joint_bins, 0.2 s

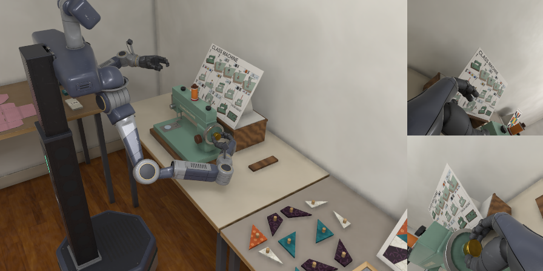R joints 78 43 -71 56 134 -78 -13, 493 -312 953, 0 100 1, 100 0 0, 26, tips 15 26 124, 23 66 124, 7 68 125, -10 43 56, -22 42 51. L joints 82 43 -69 91 122 -61 18, 491 225 1093, 1 -100 0, -100 -1 2, 62, tips 15 -8 125, 24 -85 126, 6 -85 126, -10 -40 66, -22 -39 60. Torso joints 596. Base. Camera -303 -1429 1879, 45 70 -56, 84 -54 1

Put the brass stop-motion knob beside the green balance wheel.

138 138 113 146 113 141 177 29 128 128 128 128 128 128 128 128 128 128 128 128 128 128 128 128 128 128 128 128 128 128 164 128 128 128 128 128 128 128 128 128 128 128 128 128 128 128 128 128 128 128
